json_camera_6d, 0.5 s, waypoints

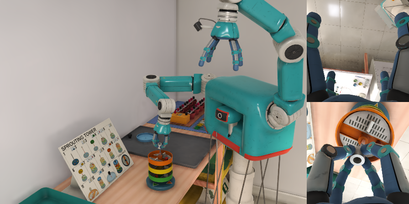R 32 215 1582, -14 92 36, 53 37 -76, 15, tips 0 -14 122, 15 0 122, 0 14 122, -14 0 122. L 214 -123 1001, -7 96 28, -39 -28 88, 126, tips 0 73 123, 73 0 123, 0 -73 123, -73 0 123. Base. Camera 916, -2 -95 -31
{"right": {"position": [0.032, 0.215, 1.582], "rotation": [0.834, -0.084, 0.545, 0.534, 0.374, -0.759], "gripper": 0.015, "thumb": [0.000, -0.014, 0.122], "index": [0.015, 0.000, 0.122], "middle": [0.000, 0.014, 0.122], "ring": [-0.014, 0.000, 0.122]}, "left": {"position": [0.214, -0.123, 1.001], "rotation": [-0.918, 0.051, -0.394, -0.391, -0.282, 0.876], "gripper": 0.126, "thumb": [0.000, 0.073, 0.123], "index": [0.073, 0.000, 0.123], "middle": [0.000, -0.073, 0.123], "ring": [-0.073, 0.000, 0.123]}, "base": [0.000, 0.000, 0.000]}

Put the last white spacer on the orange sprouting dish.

{"right": {"position": [0.034, 0.232, 1.587], "rotation": [0.833, -0.073, 0.549, 0.533, 0.372, -0.760], "gripper": 0.001, "thumb": [0.000, -0.004, 0.117], "index": [0.000, 0.000, 0.115], "middle": [0.000, 0.000, 0.114], "ring": [0.001, -0.001, 0.114]}, "left": {"position": [0.215, -0.123, 1.001], "rotation": [-0.918, 0.051, -0.394, -0.391, -0.282, 0.876], "gripper": 0.126, "thumb": [0.000, 0.073, 0.123], "index": [0.073, 0.000, 0.123], "middle": [0.000, -0.073, 0.123], "ring": [-0.073, 0.000, 0.123]}, "base": [0.000, 0.000, 0.000]}
